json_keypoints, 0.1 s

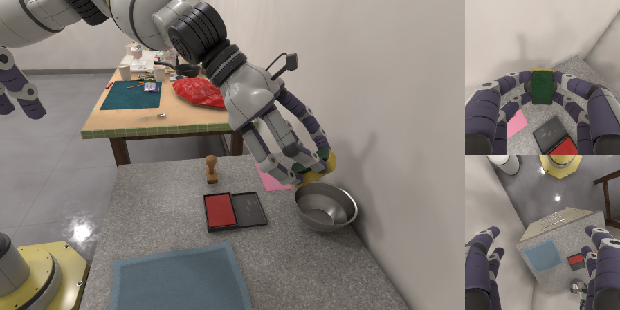R 716 -205 1175, 0 0 -100, -6 100 0, 202, tips 30 -117 235, 29 116 235, -29 116 235, -29 -116 235. L 1180 104 1037, 75 -9 -66, -11 -99 1, 47, tips 29 36 234, 29 -36 234, -29 -36 234, -29 36 234. Camera 1126 -365 1352, -19 80 -57, 97 26 4
{"right": {"points": [715.9, -205.4, 1295.1, 723.0, -316.1, 1175.2, 708.9, -94.9, 1175.1], "thumb": [29.5, -116.6, 234.7], "index": [29.5, 116.4, 234.7], "middle": [-29.5, 116.4, 234.7], "ring": [-29.5, -116.4, 234.7]}, "left": {"points": [1090.1, 114.8, 1115.9, 1176.4, 71.2, 1037.4, 1183.9, 137.3, 1037.1], "thumb": [29.5, 35.8, 233.8], "index": [29.5, -36.3, 233.8], "middle": [-29.5, -36.3, 233.8], "ring": [-29.5, 35.8, 233.8]}}

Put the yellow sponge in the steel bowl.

{"right": {"points": [715.5, -205.8, 1295.4, 722.6, -316.4, 1175.4, 708.5, -95.2, 1175.4]}, "left": {"points": [1095.1, 118.5, 1114.2, 1183.9, 81.8, 1037.7, 1189.8, 133.0, 1037.5], "thumb": [29.5, 34.3, 233.3], "index": [29.5, -33.4, 233.0], "middle": [-29.5, -31.9, 232.9], "ring": [-29.5, 32.5, 232.8]}}
